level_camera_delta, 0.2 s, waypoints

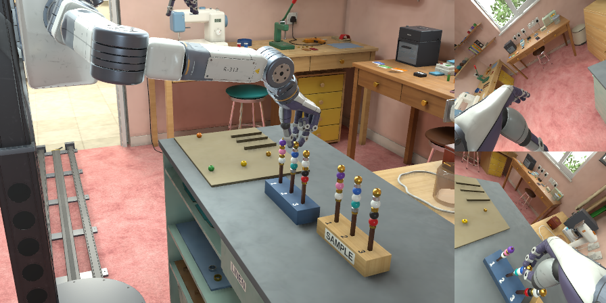R 158 416 1107, 0 100 0, 72 0 70, 5, tips 15 36 124, 23 52 125, 6 61 126, -10 40 61, -21 39 55. L -164 206 1893, 0 100 0, -79 0 -61, 96, tips 15 12 123, 21 -106 124, 4 -106 125, -13 -107 122, -28 -104 102. Base. Camera 591, 0 37 93, 100 0 0

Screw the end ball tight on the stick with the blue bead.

R500501501500540500495t501510497i499498499m500492497r500501497l500501499 L500500500 B500500500
